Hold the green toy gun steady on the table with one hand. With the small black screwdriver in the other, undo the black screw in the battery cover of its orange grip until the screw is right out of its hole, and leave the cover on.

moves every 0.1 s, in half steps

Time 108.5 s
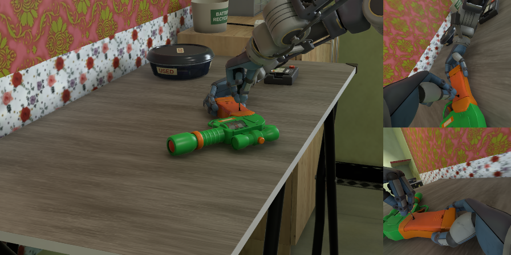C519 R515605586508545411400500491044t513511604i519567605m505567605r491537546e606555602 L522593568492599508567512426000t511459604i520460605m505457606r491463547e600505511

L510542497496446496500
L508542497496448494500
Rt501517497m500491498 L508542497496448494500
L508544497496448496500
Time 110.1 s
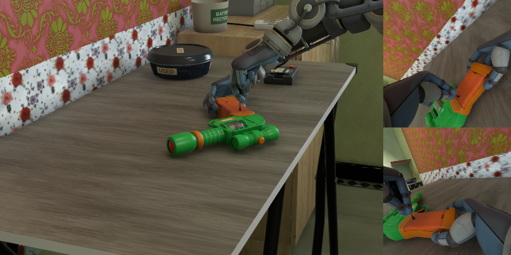C519 R515605586508545411400500491044t512511604i519567605m504568605r491537546e606555602 L522593570488599498598512518000t511460604i520460605m505457606r491463547e633535560

L504526494
L502514496
L500504496
L500496498
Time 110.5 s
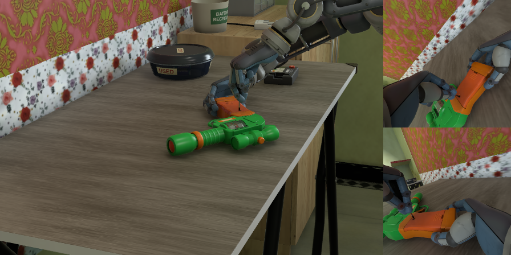C519 R515605586509545411400500491044t513511604i519567605m504567605r491537546e606555602 L522592570491600497598510518000t511459604i520460605m505457606r491463547e632535559

L502492500
L502490498500504500500t502489497m500507497
L502490498500524500500t502492497i499503499m500506497
L502494496500544500500
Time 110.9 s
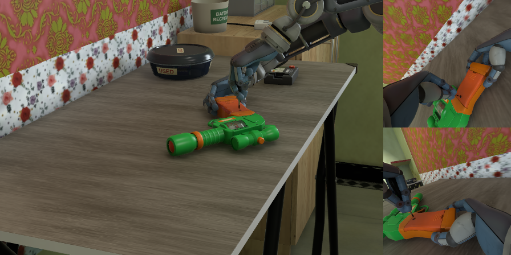C519 R515604586509545411400500491044t513511604i519567605m504567605r491537546e606554602 L522591570491600498599509506000t511459604i520459605m505456607r491463547e631531558

L500498494502556500500
L502500494502560498500
L502498494500560500500t502490497i498504498
L502498496500560500500t502489496i498505498m499507496
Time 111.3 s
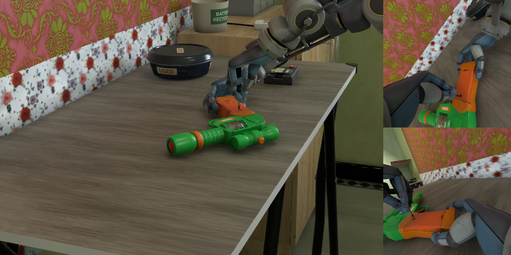C519 R515604586508545411400500491044t513511604i519567605m504567605r491537546e606554603 L522591568492600503592509463000t511459604i520459605m505456606r491463547e620510539

L502496498500560500500t503488496m499508496e424460391
L502496498500562500500
L502498498500570500500t503490496m500507496
L498498498502584500500t503489496m501507496e431524429
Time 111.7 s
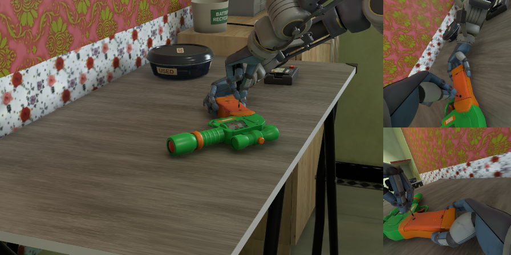C519 R515604586508545411400500491044t513511604i519567605m504567605r491537546e606554603 L522590568493600506563509423000t511459604i520459605m504457606r491463547e605504517

L498500498502588500500i498506498m501508496
L500502498500582500500
L500502496500568498500i498505498m499508496
L500502496500554498500t502490497
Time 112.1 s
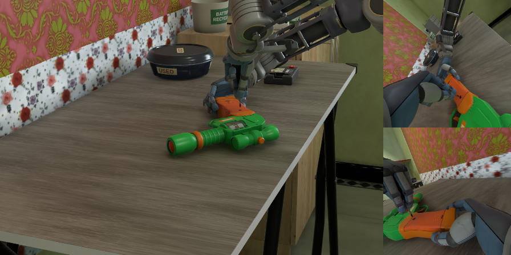C519 R515605586508545411400500491044t513511604i519567605m504567605r491537546e606554603 L521591568498600509512509401000t511460604i520458605m505457606r491463547e592514509

L500500498500536500500t502492497i498504498m499506497
L502500500500520500500t503491497
Lm500504498
hold
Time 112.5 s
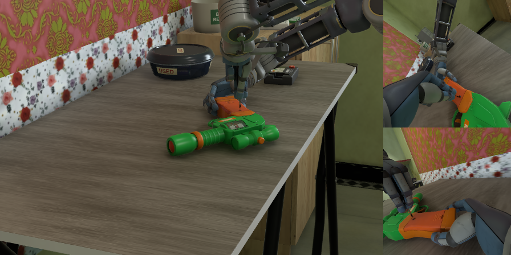C519 R515605586509545411400500491044t513511604i519567605m504567605r491537546e606554602 L521591568499600509498509400000t510461605i520459605m505457606r491463547e589520508

hold
L500502500504500496500
L498506500505502492500
Rt500517498m501492499
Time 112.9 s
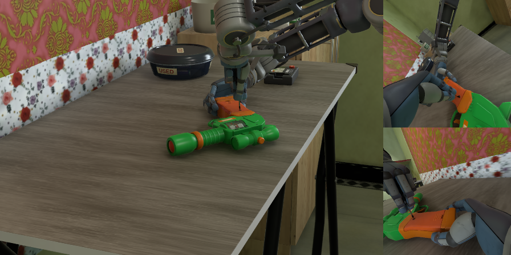C519 R515605586509545411400500491044t513511604i519567605m504567605r491537546e606554603 L521592568503599511498511401000t510461605i520459605m505457606r491463547e587522508

L502502500502500498500
L502502500
L502506498
hold
Lt505489496i499505498m500505497
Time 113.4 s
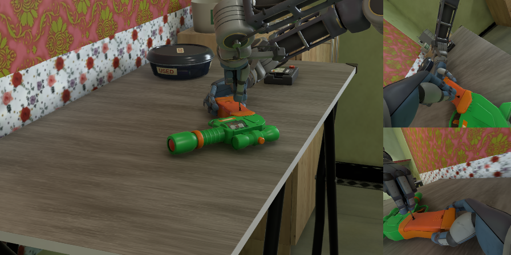C519 R515605586508545411400500491044t512511604i520567605m505567605r491537546e606554603 L521592568504599512498512401000t510461605i520459605m505457606r491463547e586523508

L502504500t505488496
Lt505487495i498506497m500506496
Lm499506497
L504510498
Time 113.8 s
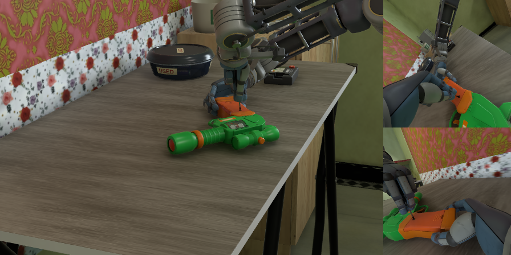C519 R515605586508545411400500491044t512511604i520567605m505567605r491537546e606554603 L521592568503599512498512401000t511460604i520459605m505457605r491463547e586523508

L504516496
L506524496
L506532496498496500500
L506536496498478500500t503487495i499504498
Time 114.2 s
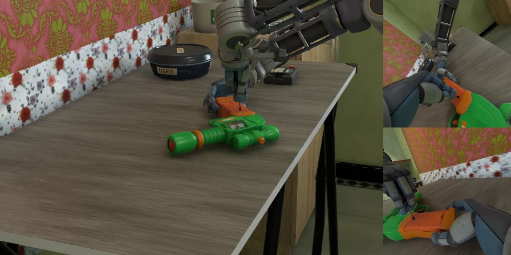C519 R515605586508545411400500491044t512511604i520567605m505567605r491537546e606554602 L521593568503599513499513401000t511460604i520460605m504458605r491463547e587522507

L508538495498458498500
Rt502516497i500494499 L510540495496450496500
L510540495496448496500e527470516
L510540495496446496500
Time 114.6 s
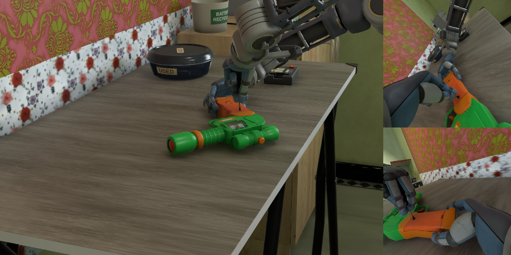C519 R515605586508545411400500491044t513511604i520567605m505568605r491537546e606555602 L521593568498599514532514406000t511460604i520460605m504458606r491463547e593512508

L510540497496446496500
Rt501517497i500493499m500491498 L510540497496448496500
L510540495496448496500
L508540495496446496500
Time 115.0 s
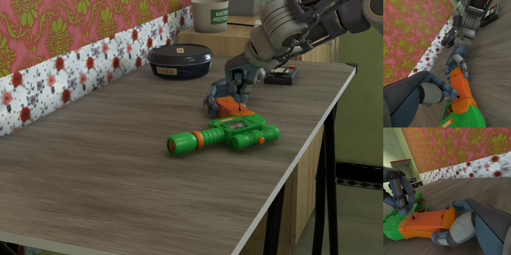C519 R515605586509545411400500491043t513511604i520567605m505567605r491537546e606555602 L522593568493599513566514426000t511460604i520460605m504458606r491463547e600505511

L508540497496446496500
L508542497496446496500
L508542497496448496500
L508544495496450494500
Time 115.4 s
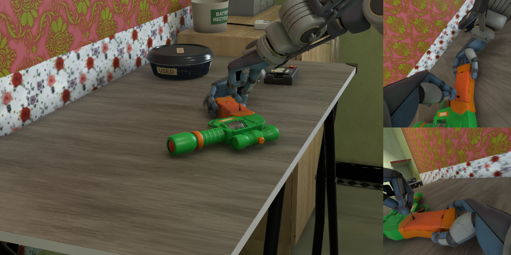C519 R515605586509545411400500491043t513511604i520567605m505568605r491537546e606555602 L522593569489599510589514457000t511460604i520460605m504458606r491463547e611504525

L506544498496450494500e569570627
L506540500496450496500e569590621
L508540497496448496500e566608614
L508540499496446496500e555626600
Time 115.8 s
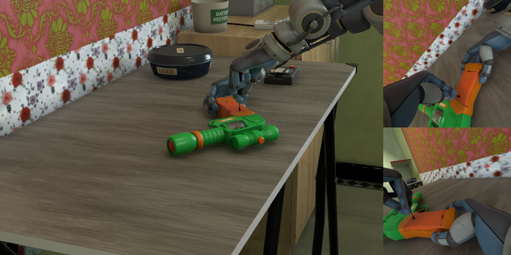C519 R515605586509545411400500491043t513511604i520567605m505568605r491537546e606555602 L522593569487599506599513493000t512460604i520461605m504458606r491463547e627519550

L506538500498448496500e540628577
L506538498498464496500e519594545
Le503548518
hold
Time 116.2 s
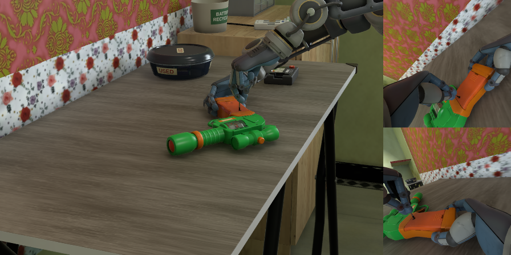C519 R515605586509545411400500491043t513511604i520567605m505568605r491537546e606555602 L522593569486599502597513518000t511461604i520461605m504458605r491463547e633534560

hold
L504526498
L502514498
L500502498
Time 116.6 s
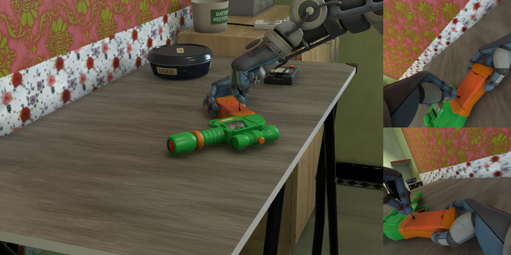C519 R515605586509545411400500491043t513511604i520567605m505567605r491537546e606555602 L522593570487599502598512518000t511460604i520461605m504458606r491463547e633535560

L500494500
L500490500
L502488498500502500500t502488496
L502490498500522500500t502490497i499502499m501505497
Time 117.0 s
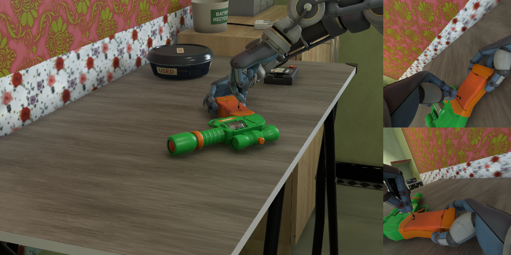C519 R515604586509545411400500491043t513511604i520567605m505567605r491537546e606554602 L522591570488599501598511518000t511460604i520460605m504457606r491463547e633534559

Rt502517498i499493500 L502496496500546500500
L502496494500554500500
L502498496500554500500m500507497
L502498496500556500500m499507497
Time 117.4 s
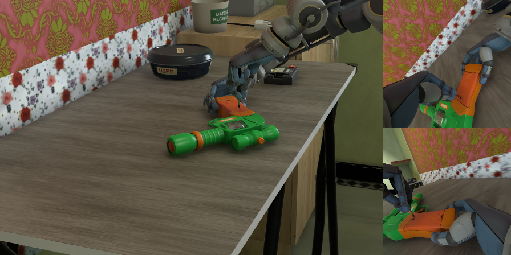C519 R515604586509545411400500491044t513511605i520567605m505567605r491537546e606554603 L522591569490599505598511481000t511460605i520460605m506456606r491463547e624514544

L502498496500556500500
L502496498500556500500t503488496m499508496
L502496500500558500500t503487496i498503499e431482405
L502496500502562500500t504486495i498504498
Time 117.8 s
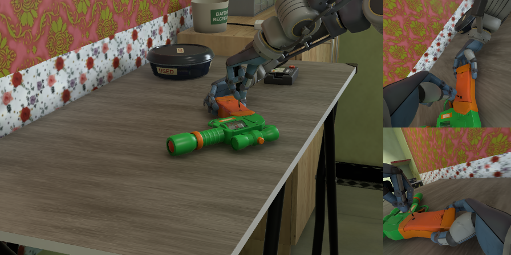C519 R515604586509545411400500491044t513511605i520567605m505567605r491537546e606554603 L522591569493599509581511443000t511460604i520460605m505456606r491463547e608504521

L500498498502576500500m499509495e437522438
L498500496502586500500t503487495
L500502498500584500500i499503499
L500500496500576500500
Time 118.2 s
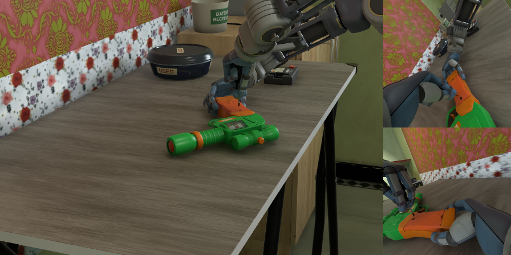C519 R515605586509545411400500491044t513511605i520567605m505567605r491537546e606554603 L521590569498599512535512407000t511458604i519460605m503456606r491463547e595510510

L500502496500562498500t503490496i499503499m501508496
L500502498500544498500t502492497m501507497
L502500500500526500500
L502498498500514500500i499503499
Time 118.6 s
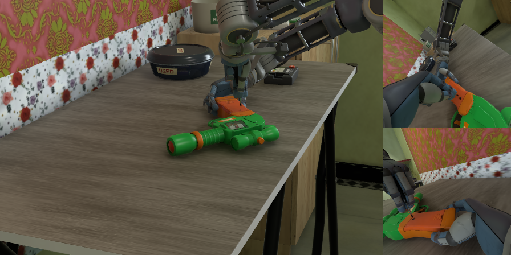C519 R515605586509545411400500490044t513511605i520567605m505567605r491537546e606554602 L521591568503599511500511401000t511459604i520460605m504456606r491463547e588521508

Lm500508496
L502500500
hold
hold
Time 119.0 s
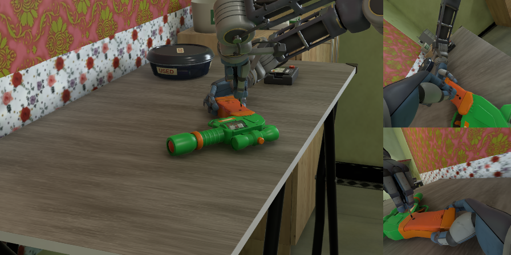C519 R515605586509545411400500490044t513511605i520567605m505567605r491537546e606554602 L521591568504599511498511401000t511459604i520459605m504456606r491463547e587522508

L502502498498500504500
L500506496495500508500
L502506498
L502502498
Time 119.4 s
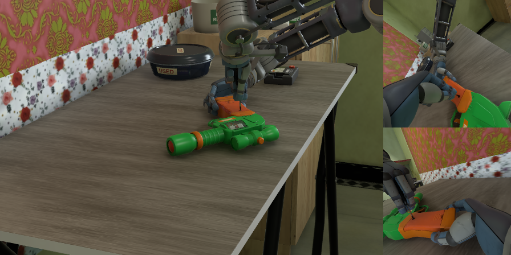C519 R515605586509545411400500490044t513511605i520567605m505567605r491537546e606554603 L521592568500600509497509400000t511459604i520459605m504456606r491463547e588521509

L502502498
L502506498
hold
Lt502490497
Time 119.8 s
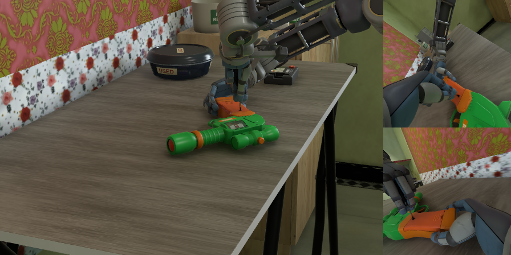C519 R515605586509545411400500491043t513511605i520567605m505567605r491537546e606554603 L521592568500600509498509400000t512459604i520459605m504456606r491463547e588521509

Lt502489496i499504498m500509495
Lt502488495
Lm500510495
hold
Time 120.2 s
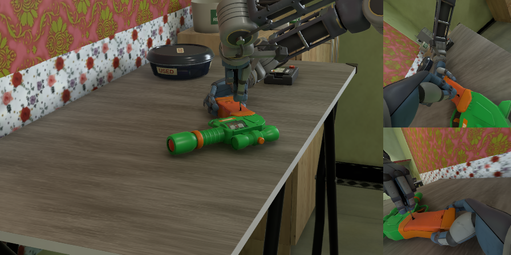C519 R515605586509545411400500491044t513511605i520567605m505567605r491537546e606554603 L521592568500600509498509400000t512458604i520460605m505456606r491463547e588521509

Le493504490
hold
L504508498e493504486
L504514498500500500500
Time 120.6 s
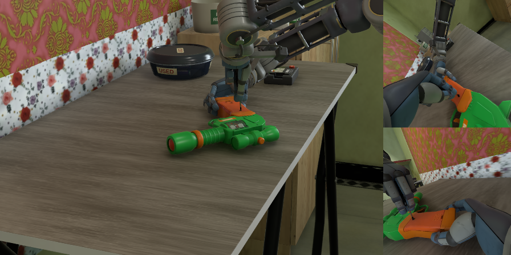C519 R515605586508545411400500491044t513511605i520566605m505567605r491537546e606554603 L521592568499600509498509400000t512459604i520460605m506456607r491463547e587521507

L504520496i499502499m498511494
L506528494498500500500
L508534495498486500500i498504499m500509496
L510538497498464498500t502489496
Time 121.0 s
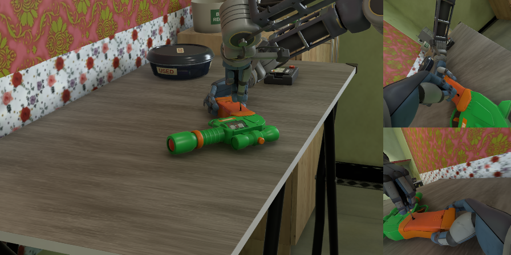C519 R515605586508545411400500491043t513511605i520566605m505567605r491537546e606554602 L521593567498599511502511401000t512458604i520459605m503460605r491463547e588519505

L510540497498452496500i498505498m502504498
L512540497496450496500
L514540497496448496500
L512540499496448496500
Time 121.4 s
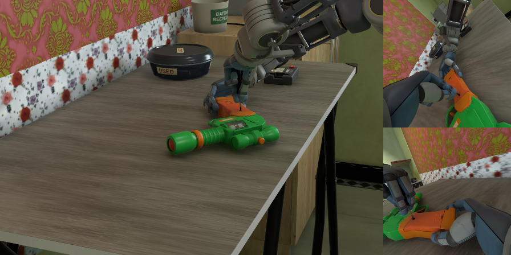C519 R515605586508545411400500491043t513511605i520566605m505567605r491537546e606555602 L521593567494599510538511408000t513458604i521459605m505459606r491463547e594509506

L512540499496448496500
L512540501496448496500
L512540501496448496500
L512540501496448496500
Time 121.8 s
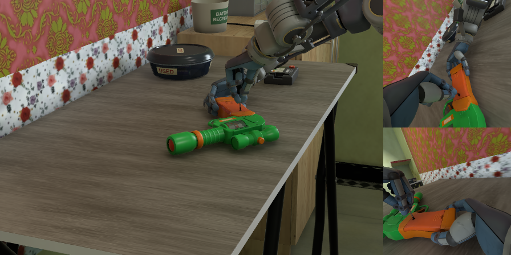C519 R515605586509545411400500491043t513511605i520567605m505567605r491537546e606555602 L522593568491599507571511430000t513458604i521460605m505459605r491463547e602504513

L510542501498448494500
L510542501498448494500
L510542501496448496500
L508542501496448496500e571574627
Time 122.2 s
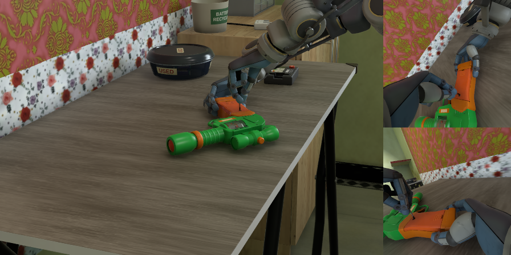C519 R515605586509545411400500491043t513511605i520567605m505567605r491537546e606555602 L522593568490599505592511463000t513458604i521460605m505459605r491463547e616507533

L508542501496448496500e567594620
L508540501496446494500e560612610
L506540502496446494500
L506540504496448496500
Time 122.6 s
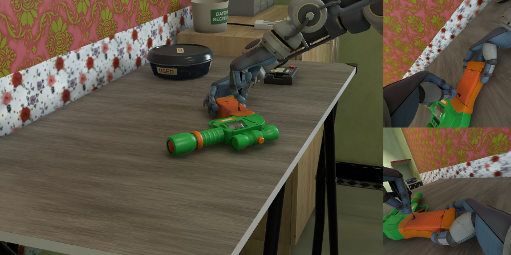C519 R515605586509545411400501491043t513511605i520567605m505567605r491537546e606555602 L522593569490599501599510496000t513458604i521460605m505459605r491463547e630525554

L508538501496460496500
hold
L506538498498494496500
hold
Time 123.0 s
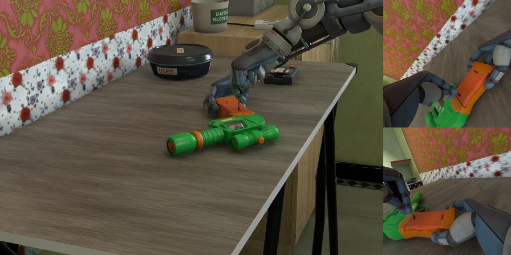C519 R515605586509545411400501491043t513511605i520567605m505567605r491537546e606555602 L522593569489599498598511518000t513459604i521460605m505459605r491463547e632534559

hold
L504530500
L502518500
L502508500
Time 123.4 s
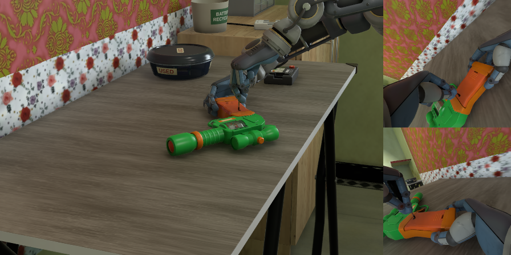C519 R515605586509545411400501490043t513511605i520567605m505567605r491537546e606555602 L522593569490599498598510518000t513459604i521460605m505459605r491463547e632535559

L500498500
L500494500
L500490500
L500488500500516500500t500492498i498504499m500505498
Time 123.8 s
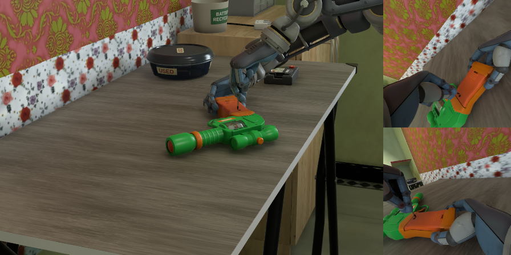C519 R515604586509545411400500490043t513511605i520567605m505567605r491537546e606554602 L522592570491600497598509519000t513458604i521459605m505458606r491463547e631534559

L502492496500538500500
L502496494502552500500m500505497
L502498494502558500500
L502498494500560500500e437410402
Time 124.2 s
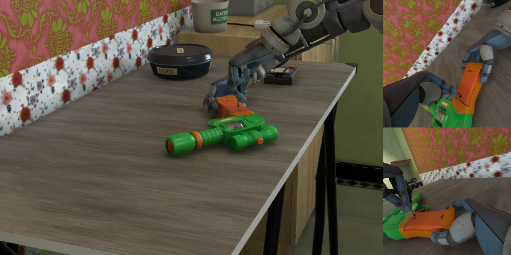C519 R515604586509545411400500491043t514511605i520567605m505567605r491537546e606554602 L522591569491600500599509489000t513458604i522458606m505458606r491463547e625516547

L502498496500562500500
L502498498500562500500t500491496i497507497
L502496498500560500500t501489496m499506497
L502498498500564500500
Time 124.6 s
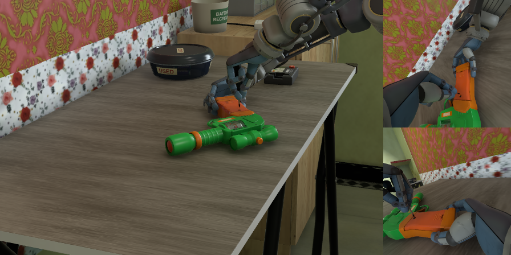C519 R515605586508545411400500491043t514511605i520567605m505567605r491537546e606554603 L522591568492600504584509447000t513458604i521458605m505457606r491463547e610504523

Rt500517497i499494500m500492499 L500498498500578500500m499507497e430514423
L498496498502588500500
L498500498502586500500
L498502496500574500500
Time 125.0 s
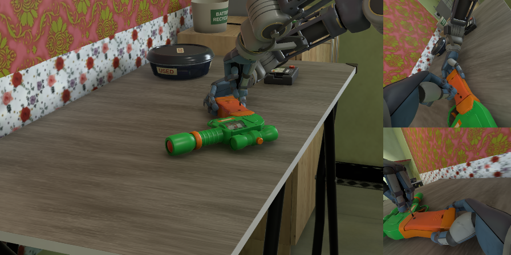C519 R515605586508545411400500491044t513511605i520567606m505567605r491537546e606554603 L521590568495600508533509406000t513458604i521459605m504458606r491463547e596510509

L500502496500560498500t501492497i498504499m501505497
Rt500516497 L502502498500544498500t501493497
L502502498500526500500
L502500500500512500500
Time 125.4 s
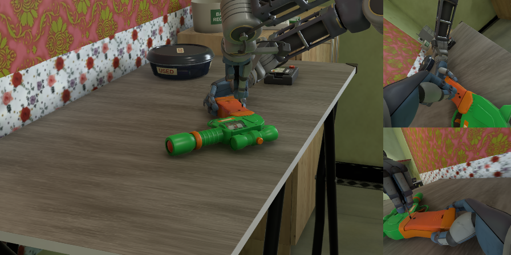C519 R515605586508545411400500491044t513511604i520567606m505567605r491537546e606554602 L521591568499600509499509400000t513458604i522458606m505458606r491463547e589519507

hold
hold
L500502498499500510500
L498506496497500520500
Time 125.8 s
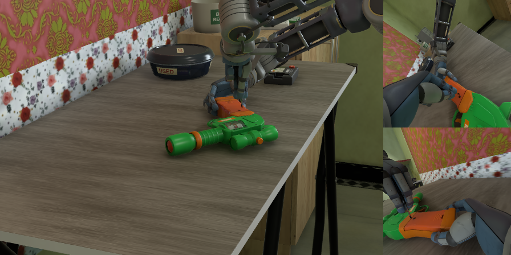C519 R515605586508545411400500491044t513511604i520567606m505567605r491537546e606554603 L521591567496600509497509400000t513458604i522458606m505458606r491463547e589519507

L498504498497500514500
L500502500
L502504500
L502506498
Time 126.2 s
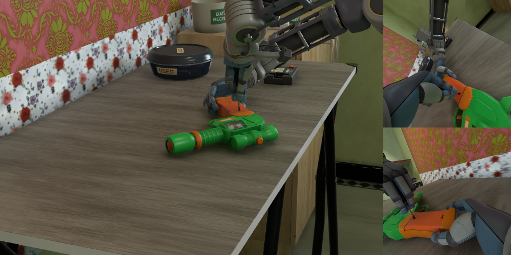C519 R515605586508545411400500491044t513511604i520567606m505567605r491537546e606554603 L520592567490599507497507400000t513458604i521458606m505458606r491463547e590517507

hold
Lt500491497i497505498
Lt501490497i497506498m499506497
Lt501489496
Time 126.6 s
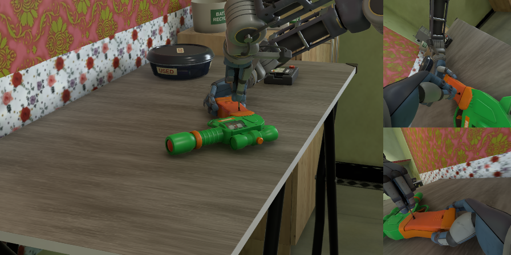C519 R515605586508545411400500491044t513511604i519567606m505567605r491537546e606554603 L520592567490599508497507400000t513458604i521458606m505458606r491463547e590517507

hold
Rt500515498m500493499 L504510498
L504516498498498502500
L506522496
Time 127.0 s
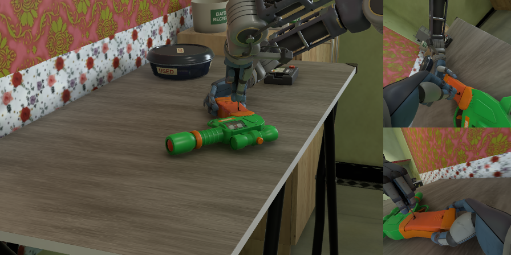C519 R515605586508545411400500491044t512511604i519567606m505567605r491537546e606554603 L520592567488599508498507400000t512458604i521458606m504458606r491463547e590517507

Ri500494499m500493498 L508530495498496498500e499508510
L508534495496480498500m501506497
L510536497496460498500
Rt501516498m500492499 L510538495496450496500
